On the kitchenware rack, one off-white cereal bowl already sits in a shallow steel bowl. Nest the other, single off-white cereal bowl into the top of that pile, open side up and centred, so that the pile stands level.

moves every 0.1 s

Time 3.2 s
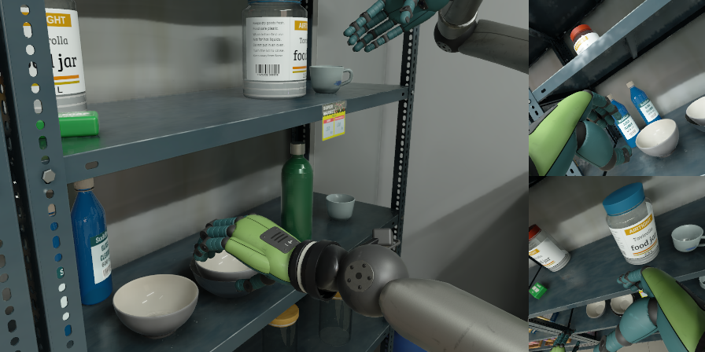C516 R547494457438555444444519580096t515488623i521606624m504606625r487607622l472604602e613494539 L488574397445568549556573461043t515482624i521424625m504424625r488423622l473421609e588568303

L499513507494505505500e494498499
L500508504497503503500e496499500
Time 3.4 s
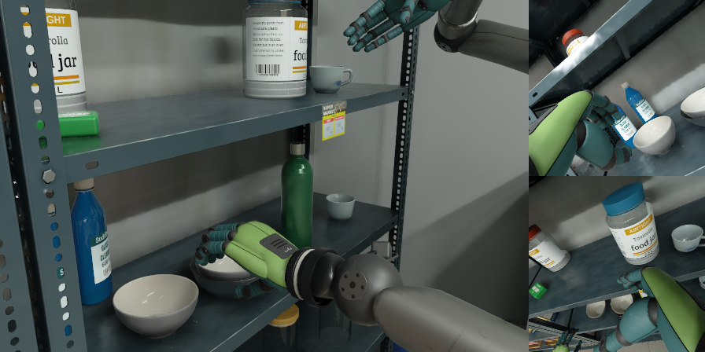C516 R547494457438555444444519580096t515488623i521606624m504606625r487607622l472604602e613494539 L488577398445568548553573457043t515482624i521424625m504424625r488423622l473421609e586567303

Le499499500
hold
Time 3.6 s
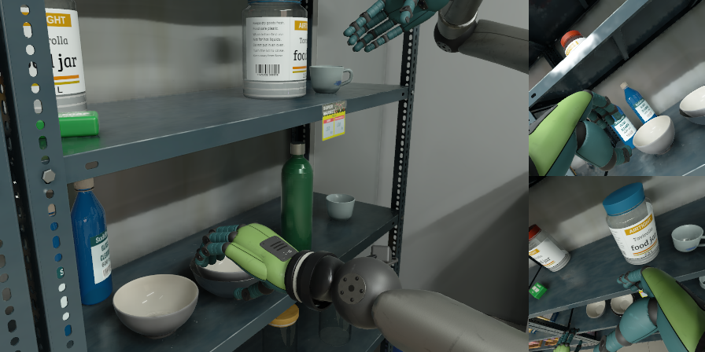C516 R547494457438555444444519580096t515488623i521606624m504606625r487607622l472604602e613494539 L488577398444568548552573456043t515482624i521424625m504424625r488423622l473421609e586567303

hold
L495505505t500497500i500504500m500503500r500503500l500504500
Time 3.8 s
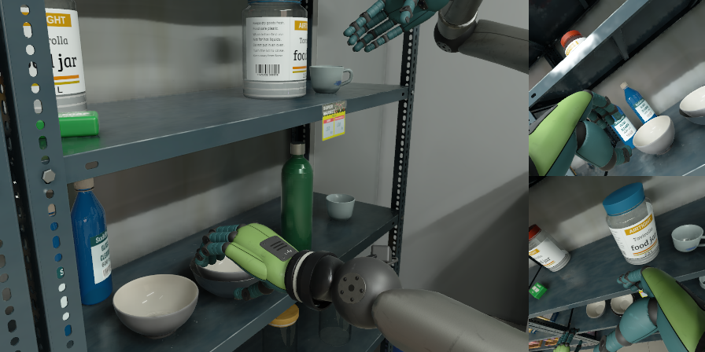C516 R547494457438555444444519580096t515488623i521606624m504606625r487607622l472604602e613494539 L488577399444568548552573456043t515482624i521424625m504424625r488423622l473421609e586567303

L489512511t500495500i500505500m500505500r500505500l500505500
L482521517i500505500r500505500l500505500
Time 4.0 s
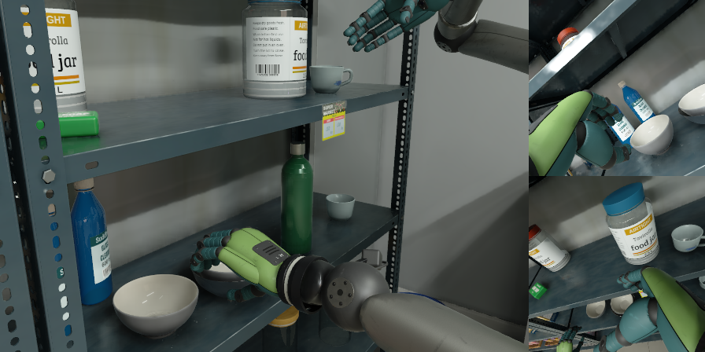C516 R547494457438555444444519580096t515488623i521606624m504606625r487607622l472604602e613494539 L485581402444568548552573456036t515479624i521428625m504428625r488427622l473425609e584570306

L477527522t500499500i500501500m499500500r500504500l500503500
L476528524t500493499i500504499m500501500
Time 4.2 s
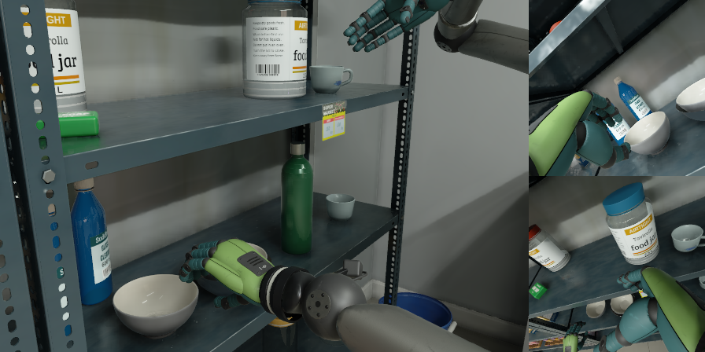C516 R547494457438555444444519580096t515488623i521606624m504606625r487607622l472604602e613494539 L479587407444568548552573456034t515478624i521429625m504428625r488429622l473427609e579574311

L477527522t500499500i500501500m500502500
L483521517t500497500i500503500m500502500
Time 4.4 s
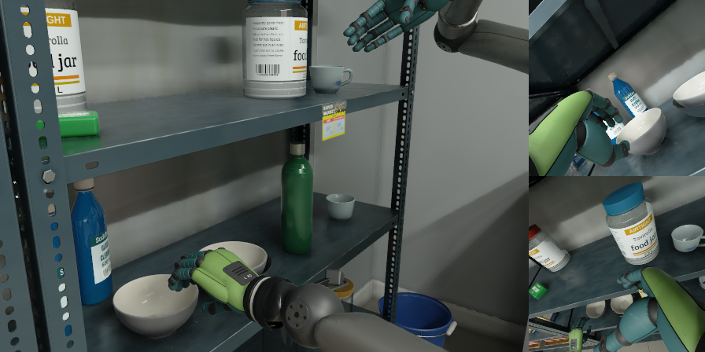C516 R547494457438555444444519580096t515488623i521606624m504606625r487607622l472604602e613494539 L476591410444568548552573456029t516475624i521431625m504429625r488430622l473427609e575578317

L489513511t500491498i500506499m500503499
L495506505t500501500i500499500m500501500
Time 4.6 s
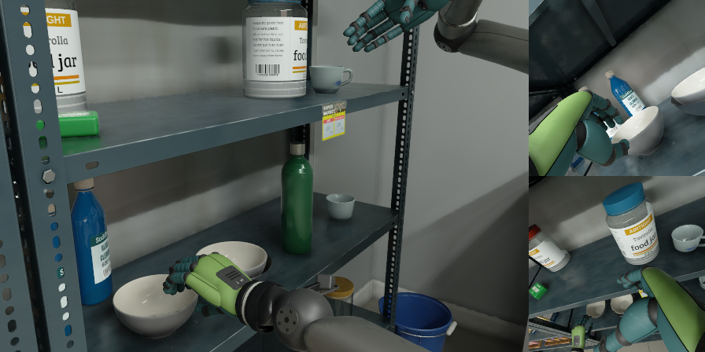C516 R547494457438555444444519580096t515488623i521606624m504606625r487607622l472604602e613494539 L473595413444568548552573456023t515471623i521434625m504431625r488430622l473427609e573580320

hold
L500500500i500496501
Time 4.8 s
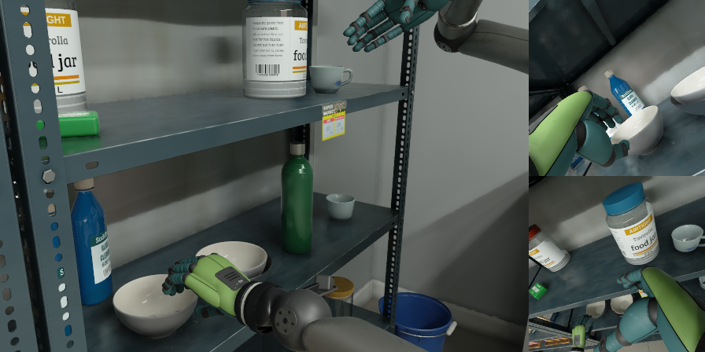C516 R547494457438555444444519580096t515488623i521606624m504606625r487607622l472604602e613494539 L473595413444568548552573456029t515475624i521431625m504431625r488430622l473427609e573580321

hold
L499501500
L494507504
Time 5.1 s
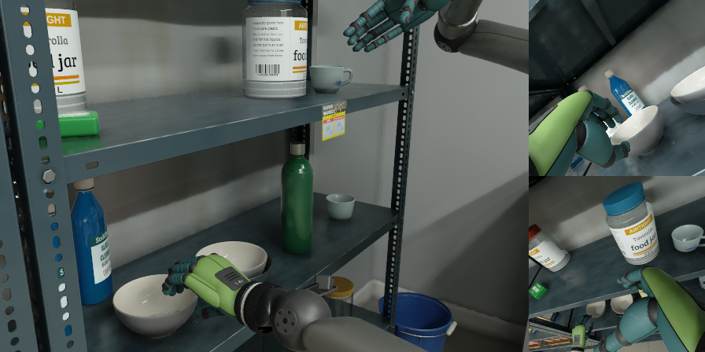C516 R547494457438555444444519580096t515488623i521606624m504606625r487607622l472604602e613494539 L473595413444568548552573456030t515476624i521430626m504431625r488430622l473427609e573581321

L488514508
L486518510
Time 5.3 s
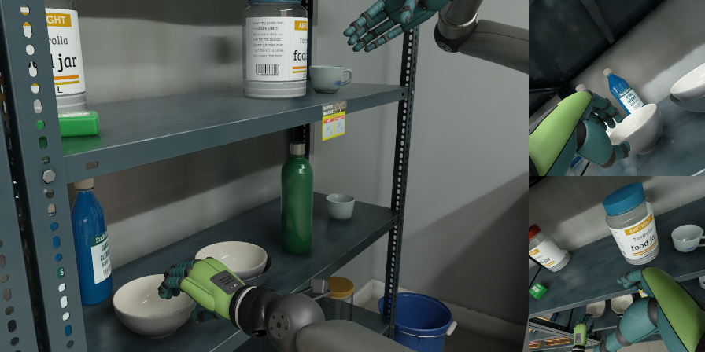C516 R547494457438555444444519580096t515488623i521606624m504606625r487607622l472604602e613494539 L470598415444568548552573456030t515476624i521430626m504431625r488430622l473427609e571582323

L488518509t500498501i500504500m500502500r500503500l500503500
L491517507t500496501i500506500m500505500r500505500l500505500
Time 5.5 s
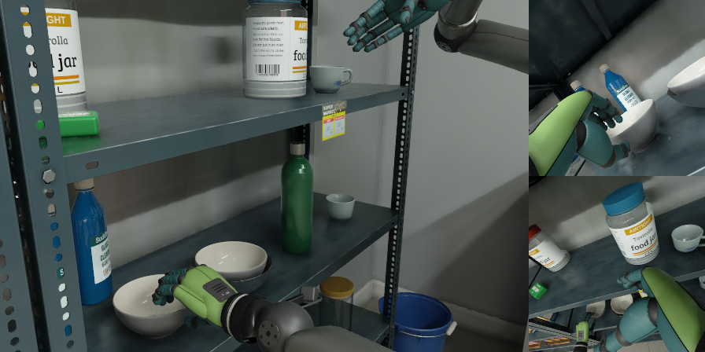C516 R547494457438555444444519580096t515488623i521606624m504606625r487607622l472604602e613494539 L467602417444568548552574456029t515476624i521431626m504431625r488431622l473428609e569583326

L494515504t500496500i500506500r500505500l500505500
L497509502t500499500i500506500m500505500r500505500l500505500
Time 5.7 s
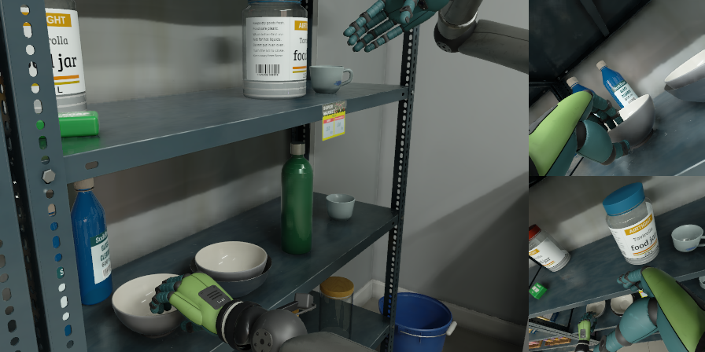C516 R547494457438555444444519580096t515488623i521606624m504606625r487607622l472604602e613494539 L466605418444568548552574456023t515473625i521435626m504435625r488434622l472432609e568584328

Li500506500m500505500r500505500l500505500
Li500506500m500505500r500505500l500505500
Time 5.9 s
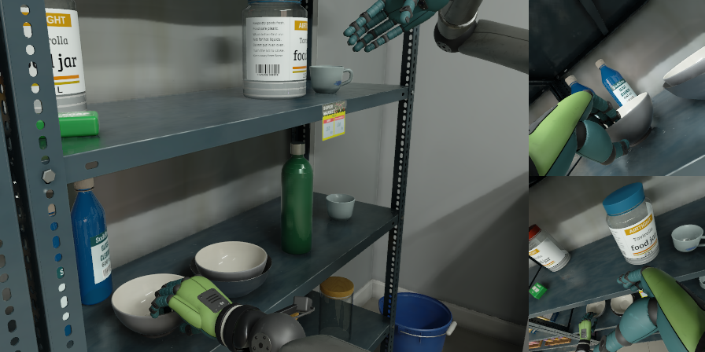C516 R547494457438555444444519580096t515488623i521606624m504606625r487607622l472604602e613494539 L466606418444568548552574456019t515473625i521439626m504437625r488437622l472435609e568584329

Li500506500m500505500r500506500l500505500
Li500506500m500505500r500501500l500505500
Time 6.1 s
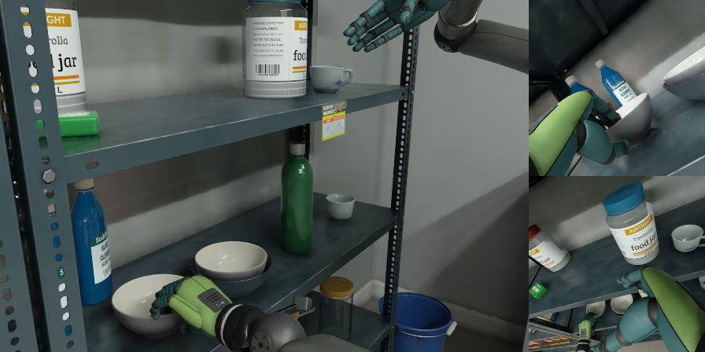C516 R547494457438555444444519580096t515488623i521606624m504606625r487607622l472604602e613494539 L466606418444568548551574456016t515473625i521442626m504441625r488439622l472437609e568584329

Li500507500m500505500l500505500
L500501500500500499500m500505500l500506500
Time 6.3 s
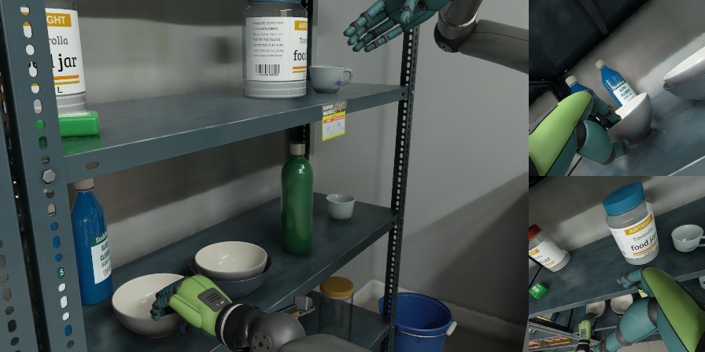C516 R547494457438555444444519580096t515488623i521606624m504606625r487607622l472604602e613494539 L466606418444568548551574456013t515473625i521446626m504444625r488440622l472440609e568584329

Lm500505500l501506500
Lt500494499i500505498m500500499r500501500l501508500
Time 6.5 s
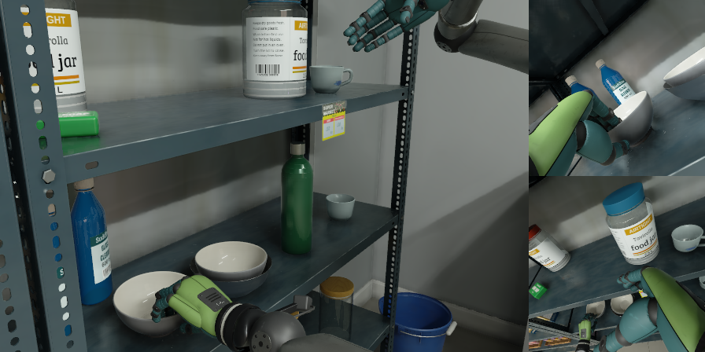C516 R547494457438555444444519580096t515488623i521606624m504606625r487607622l472604602e613494539 L466606418444568548552573456011t515474625i521448626m504447625r488439622l472443610e568584328

Lt501482495i499510496m500502498r500503499l501508500
Lt502471490i499514494m501504497r500504499
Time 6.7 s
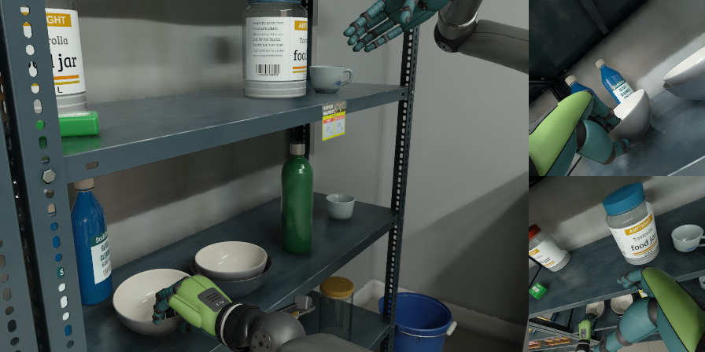C516 R547494457438555444444519580096t515488623i521606624m504606625r487607622l472604602e613494539 L466606418444568547552573456007t516472624i521451625m504447624r488441622l471446610e568584328

Lt503467487i498514493m501506497r500504498
Lt502473490i497513494m500503498r500503499l501504498
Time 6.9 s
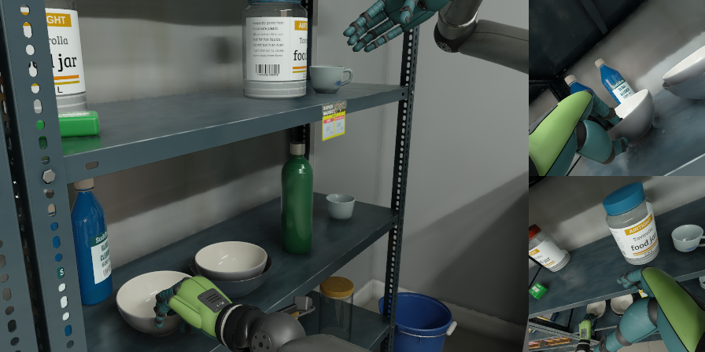C516 R547494457438555444444519580096t515488623i521606624m504606625r487607622l472604602e613494539 L466606418445568547552573456003t515469624i525453624m505449623r487441621l472450610e568584328

L500499500t503476492i495510496m500503499
Lt503478493i495508497r500503499
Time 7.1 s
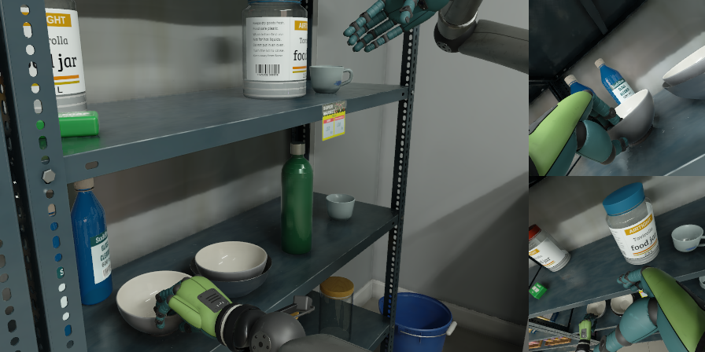C516 R547494457438555444444519580096t515488623i521606624m504606625r487607622l472604602e613494539 L466606418445568547552573456003t515469624i525453624m504449623r487441621l473452609e568584328

Li496510495
Li498512495m500502499
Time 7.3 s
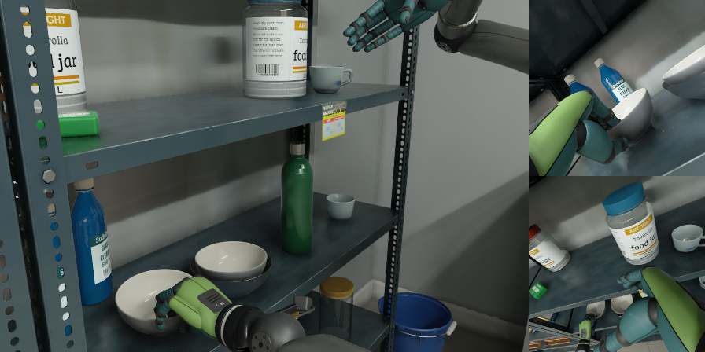C516 R547494457438555444444519580096t515488623i521606624m504606625r487607622l472604602e613494539 L466606418445569547552573456004t514470624i521452625m504449624r487442621l473452608e568584328

hold
L500498500
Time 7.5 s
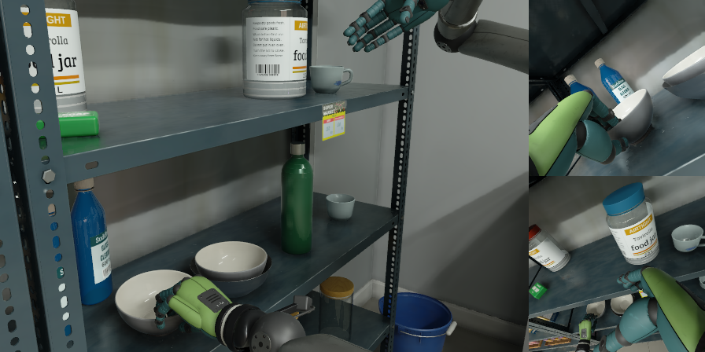C516 R547494457438555444444519580096t515488623i521606624m504606625r487607622l472604602e613494539 L466606418445569547552573456004t514470624i521451625m504449624r487442621l473452608e568584328

hold
hold
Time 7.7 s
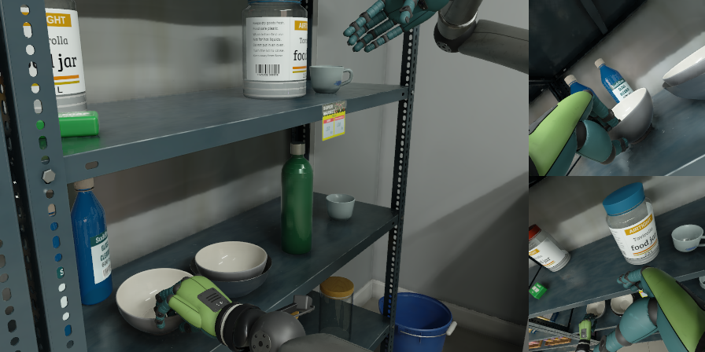C516 R547494457438555444444519580096t515488623i521606624m504606625r487607622l472604602e613494539 L466606418445569547552573456004t514470624i521452625m504449624r487442621l473452608e567584328

hold
L500490500
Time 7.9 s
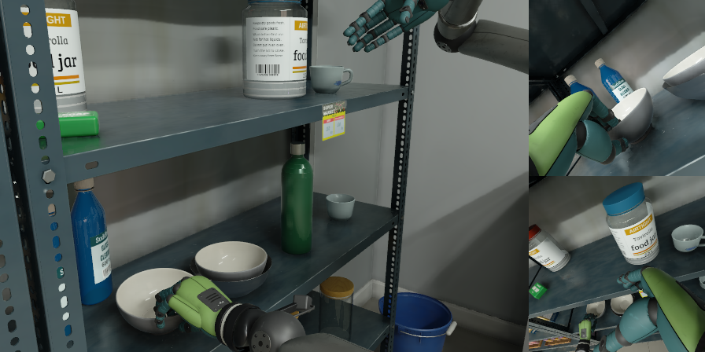C516 R547494457438555444444519580096t515488623i521606624m504606625r487607622l472604602e613494539 L466606418445569547552573456004t514470624i521452625m504449624r487442621l473452608e567584328

L500480500t505477492i499510496
L500472501500502501500
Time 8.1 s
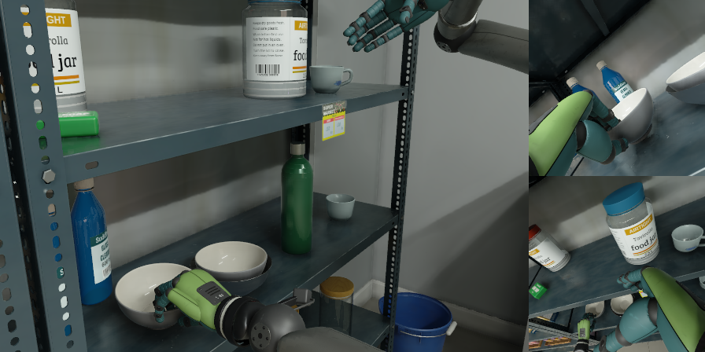C516 R547494457438555444444519580096t515488623i521606624m504606625r487607622l472604602e613494539 L466602418445569547552573456002t515469624i521452625m504450623r487442621l473452608e567583327

L501468501499503500500t504477492i499510496m500502499r501503499
L502458503498505499500t504474491i499512495m500503499
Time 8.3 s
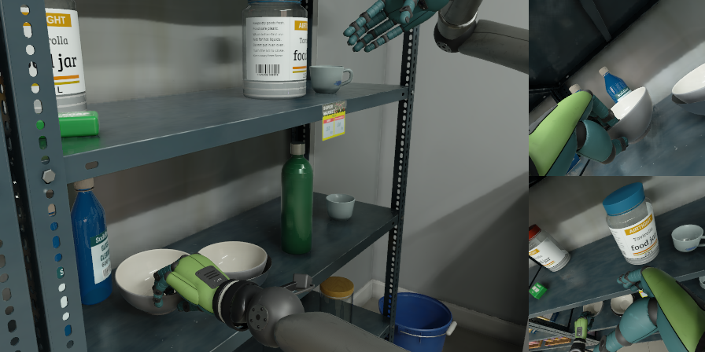C516 R547494457438555444444519580096t515488623i521606624m504606625r487607622l472604602e613494539 L466595419446569548551572454002t515469624i520452625m504450623r487442621l473452608e564579324

L504451506497507499500t505472489i499513494
L511456516496507499500t505470487i499514493m500503498r500503499
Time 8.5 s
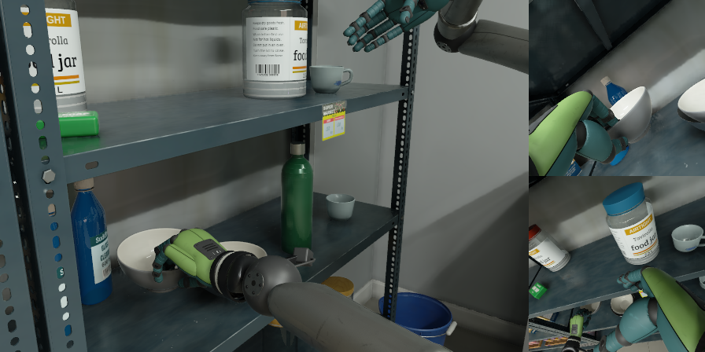C516 R547494457438555444444519580096t515488623i521606624m504606625r487607622l472604602e613494539 L467585420449571549550570449001t515468624i520453625m504450623r488443621l473452608e558571319

L519467527496507499500i499513494
L526482536496508499500t504471488m501504498
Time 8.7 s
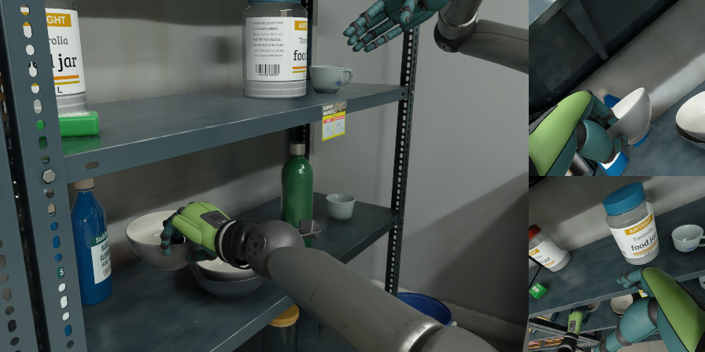C516 R547494457438555444444519580096t515488623i521606624m504606625r487607622l472604602e613494539 L471578426452573548548568444001t515467623i520453625m504450623r488443621l473452608e553567318

L530494541496508499500
L531500543496508499500e491513524
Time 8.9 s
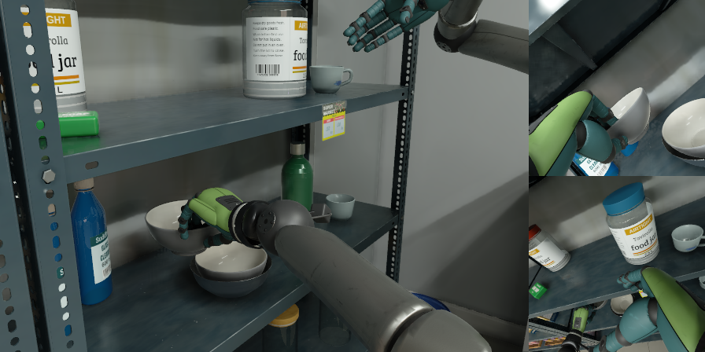C516 R547494457438555444444519580096t515488623i521606624m504606625r487607622l472604602e613494539 L478577434456576548545565439001t515467624i519452625m505451623r488444621l473452608e550568322

L528500540497507499500
L521500529498505499500
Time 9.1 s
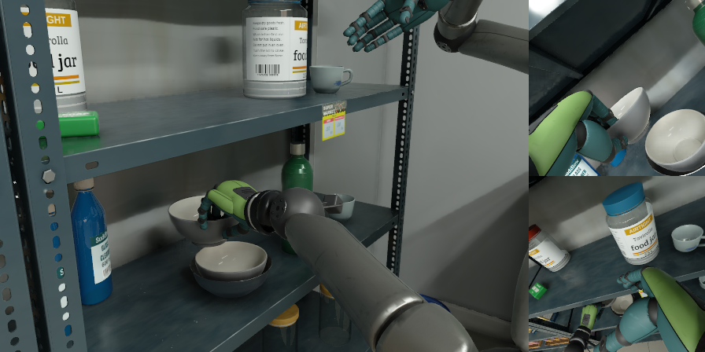C516 R547494457438555444444519580096t515488623i521606624m504606625r487607622l472604602e613494539 L484577443459577548542563435001t515467624i519452625m505451623r488444621l473452608e548571328

L514499519499504500500
L507499510
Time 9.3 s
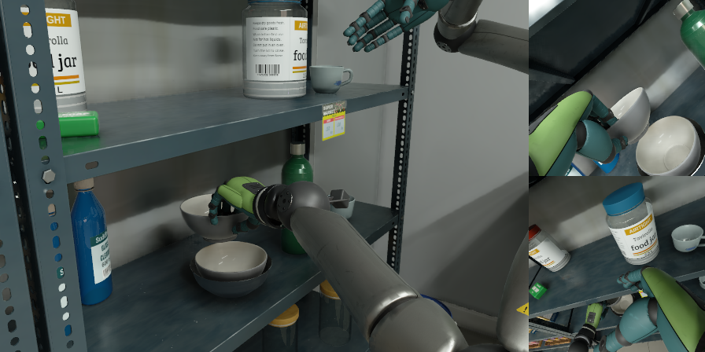C516 R547494457438555444444519580096t515488623i521606624m504606625r487607622l472604602e613494539 L487577448461578548540562433001t515467624i519452625m505451623r488444621l473452608e547572330

hold
L500499499
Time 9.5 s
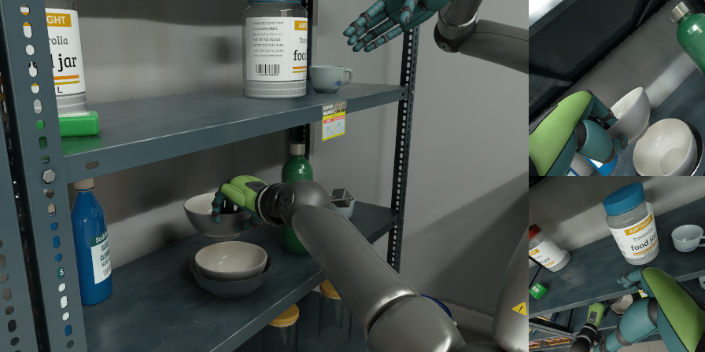C516 R547494457438555444444519580096t515488623i521606624m504606625r487607622l472604602e613494539 L488577449461578549540562432001t515467624i519452625m505451623r488444621l473452608e547572331

hold
hold
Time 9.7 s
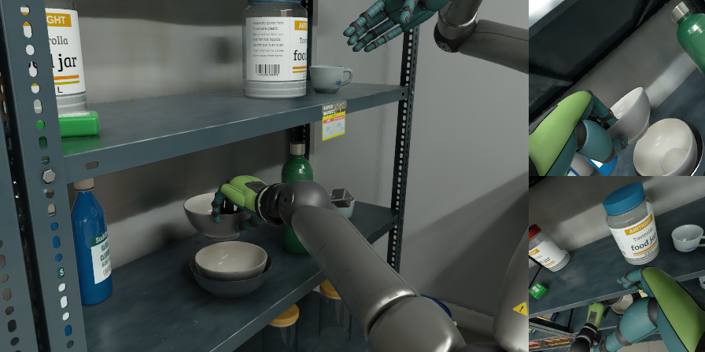C516 R547494457438555444444519580096t515488623i521606624m504606625r487607622l472604602e613494539 L488577448461578549540562432001t515467624i519452625m505451623r488444621l473452608e547572331

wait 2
L500500500
hold
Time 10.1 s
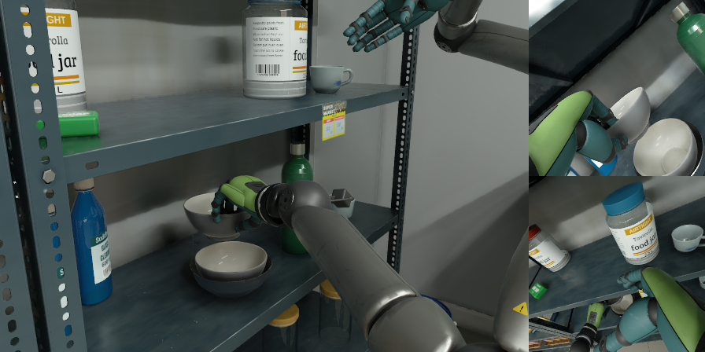C516 R547494457438555444444519580096t515488623i521606624m504606625r487607622l472604602e613494539 L488577448461578549540562432001t515467624i519452625m505451623r488444621l473452608e547572331

hold
hold
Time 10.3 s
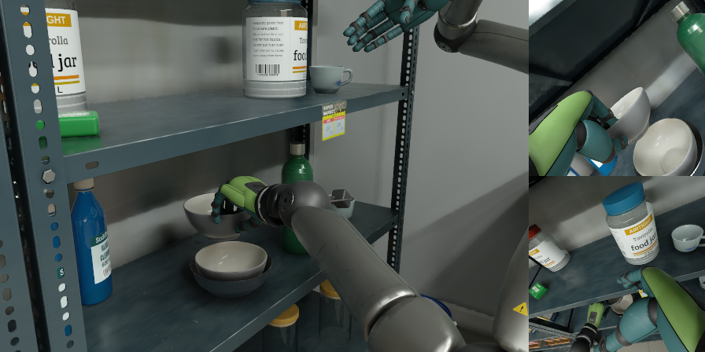C516 R547494457438555444444519580096t515488623i521606624m504606625r487607622l472604602e613494539 L488577448461578549540562432001t515467624i519452625m505451623r488444621l473452608e547572331

L503506502499500499500t503473489m500504497r500503499
L506514505497500498500
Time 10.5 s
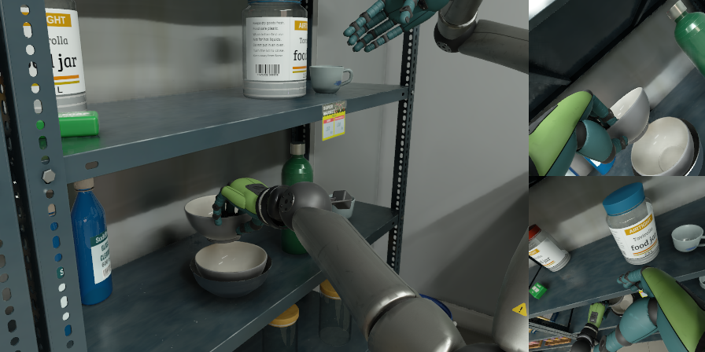C516 R547494457438555444444519580096t515488623i521606624m504606625r487607622l472604602e613494539 L489579449462579548541560431001t515467624i519452625m505451623r487444621l473452608e547573331

L507521508496500498500
L506525508496500498500
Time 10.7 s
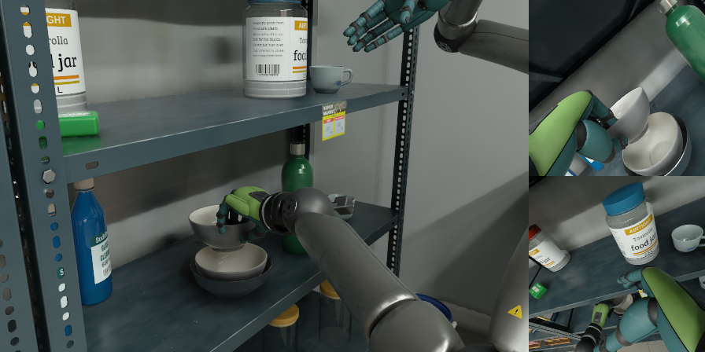C516 R547494457438555444444519580096t515488623i521606624m504606625r487607622l472604602e613494539 L490584451464582545542557429001t515467624i519452625m505451622r487444621l473452608e547574333

L504526505
L503523502
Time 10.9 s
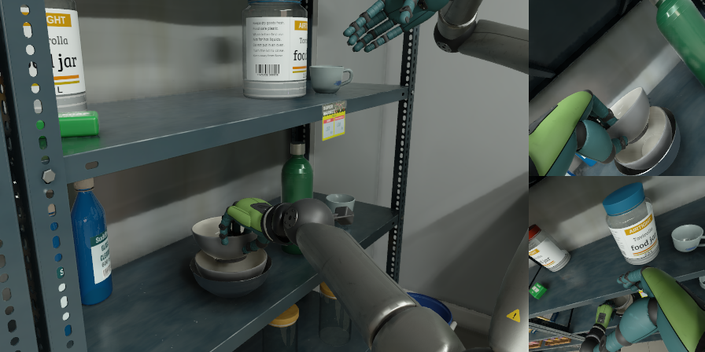C516 R547494457438555444444519580096t515488623i521606624m504606625r487607622l472604602e613494539 L491590452464583544542556429001t515467624i519452625m505451622r487444621l473452608e549576335

L501517500500500500500
L501512500
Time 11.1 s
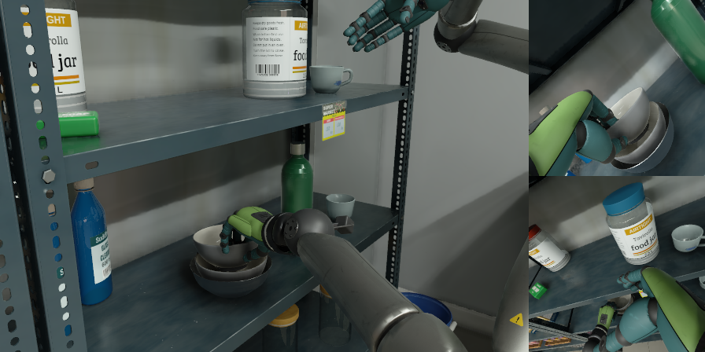C516 R547494457438555444444519580096t515488623i521606624m504606625r487607622l472604602e613494539 L491594452465583543542556428001t515467624i519452625m505451622r487444621l473452608e550577335

L500509500
L500508500500500500500t502480493i500511495m500503498
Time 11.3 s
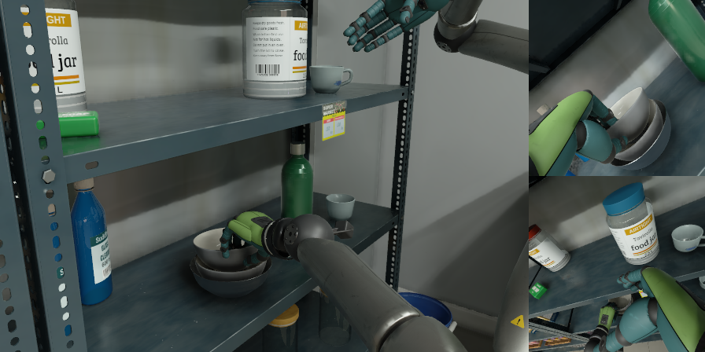C516 R547494457438555444444519580096t515488623i521606624m504606625r487607622l472604602e613494539 L491596452465583543542556428001t515467624i519452625m505451622r487444621l473452608e551578335

L500505500t501493498i500504499m500501500r500501500
L500503500t500501500i500499500m500499500r500499500
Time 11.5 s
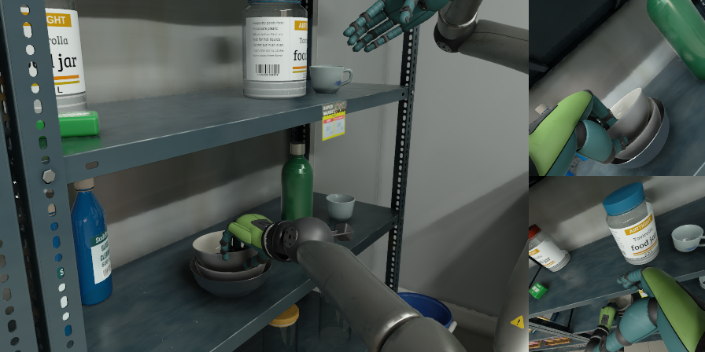C516 R547494457438555444444519580096t515488623i521606624m504606625r487607622l472604602e613494539 L491597452465583543542555428001t515468624i518451625m505451623r487444621l473452608e551578335

Lt500501500i501499500m500498500r500498500l500498500
Lt500501500i500495501m500498500r500497500l500497500
